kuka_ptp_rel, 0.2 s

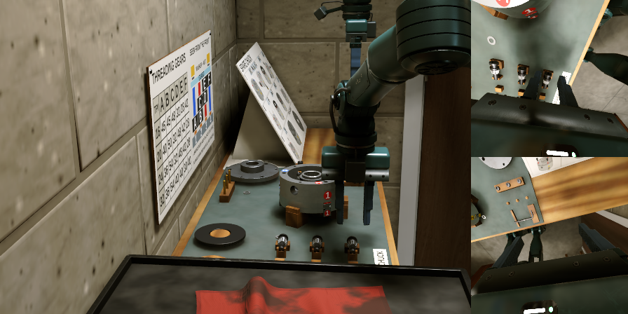R joints 128 73 -113 114 106 -98 41, 378 -341 244, -1 0 -100, -1 -100 0, 110. L joints 108 36 -124 118 93 -63 -13, 383 143 71, 0 0 -100, -100 -2 0, 34. Torso joints 427. Base. Camera 406 1196 505, 16 -94 -30, -99 -16 -3

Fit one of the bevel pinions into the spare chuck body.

L: PTP_REL {A1 -1.23, A2 -0.23, A3 -0.47, A4 -0.57, A5 -1.22, A6 0.74, A7 0.16}
L: GRIP(26.9)
